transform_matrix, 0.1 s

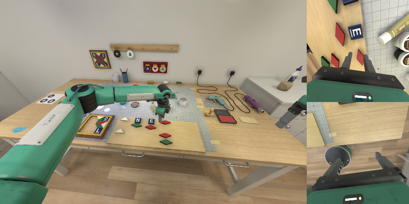R 408 -526 262, 0 0 -100, 0 -100 0, 110. L 616 -38 57, 0 1 -100, 91 -41 -1, 37. Base. Camera 142 0 562, 79 3 -61, 3 -100 0
right matrix: 1.000 0.000 -0.004 0.408 0.000 -1.000 -0.003 -0.526 -0.004 0.003 -1.000 0.262; gripper: 0.110
left matrix: 0.405 0.914 -0.003 0.616 0.914 -0.405 0.008 -0.038 0.006 -0.006 -1.000 0.057; gripper: 0.037
base: 0.000 0.000 0.000

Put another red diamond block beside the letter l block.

right matrix: 1.000 0.001 -0.004 0.408 0.001 -1.000 -0.003 -0.526 -0.004 0.003 -1.000 0.262
left matrix: 0.382 0.924 0.004 0.619 0.924 -0.382 0.000 -0.063 0.001 0.004 -1.000 0.048
